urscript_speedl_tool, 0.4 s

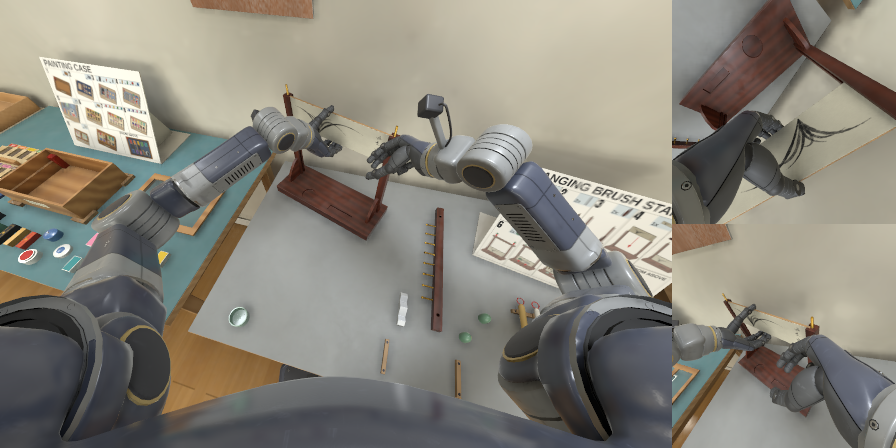R 83 354 374, -71 70 11, 24 9 97, 31, tips 15 23 125, 24 70 126, 6 70 125, -10 40 66, -21 39 60. L -16 391 578, 57 -1 82, 0 -100 -1, 85, tips 15 2 124, 21 -98 125, 4 -97 125, -12 -98 122, -28 -93 108. Base. Head 0 57. Camera 675, 0 84 54, 100 0 0

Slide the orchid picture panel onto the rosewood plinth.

speedl(in_tool([0.076, 0.106, 0.173, -0.21, -0.54, -0.24]), a=5) # right
rq_move(197) # right
set_thumb([0.000, 0.012, -0.003]) # right
set_index([0.000, -0.002, -0.001]) # right
set_middle([0.000, -0.004, -0.001]) # right
set_ring([-0.001, -0.001, -0.003]) # right
set_little([-0.001, 0.000, -0.003]) # right
speedl(in_tool([0.000, -0.168, -0.001, 0.00, 0.00, 0.00]), a=5) # left
rq_move(70) # left
set_thumb([0.000, 0.000, 0.000]) # left
set_index([0.000, 0.000, 0.000]) # left
set_middle([0.000, 0.000, 0.000]) # left
set_ring([0.000, 0.003, 0.002]) # left
set_little([0.000, 0.000, 0.000]) # left
set_base([0.000, 0.000, 0.000])
set_head([0.00, 0.00])
